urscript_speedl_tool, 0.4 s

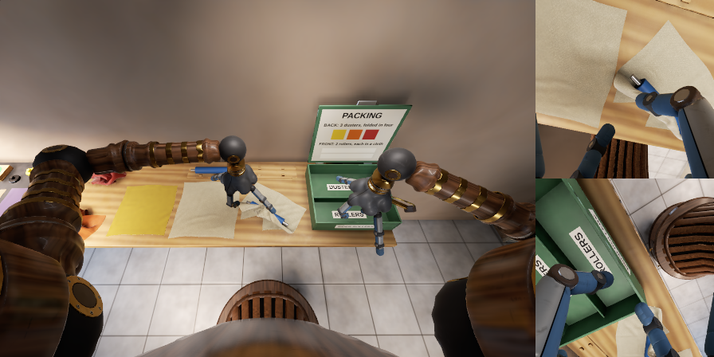R 315 683 309, 0 100 0, -97 0 -26, 49, tips 0 -34 179, 146 0 157, 0 34 179, -143 0 160. L -105 743 411, 0 100 0, 51 0 86, 48, tips 0 34 179, 146 0 157, 0 -34 179, -146 0 157. Base. Head 0 56. Camera 873, 0 83 56, 100 0 0

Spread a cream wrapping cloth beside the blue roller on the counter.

speedl(in_tool([0.000, -0.001, 0.001, 0.00, 0.00, 0.00]), a=5) # right
rq_move(191) # right
set_thumb([0.000, 0.000, 0.000]) # right
set_index([0.000, 0.000, 0.000]) # right
set_middle([0.000, 0.000, 0.000]) # right
set_ring([0.000, 0.000, 0.000]) # right
speedl(in_tool([-0.151, 0.034, 0.077, -0.01, 0.00, 0.05]), a=5) # left
rq_move(201) # left
set_thumb([0.000, -0.009, -0.002]) # left
set_index([-0.003, 0.000, 0.002]) # left
set_middle([0.000, 0.015, -0.005]) # left
set_ring([0.006, 0.000, 0.003]) # left
set_base([0.000, 0.000, 0.000])
set_head([0.00, 0.00])
